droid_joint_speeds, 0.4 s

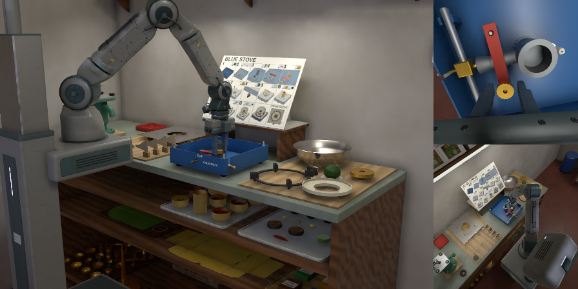R joints 52 42 22 109 -27 34 -95, 459 -273 71, -1 1 -100, 99 -13 -1, 36. Torso joints 518. Base. Camera -855 -1404 508, 73 64 -23, 66 -75 0

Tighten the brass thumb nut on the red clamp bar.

[0.20, 0.08, 0.27, -0.02, -0.28, 0.12, -0.91, 1.00, 0.000, 0.000, 0.000, 0.000]
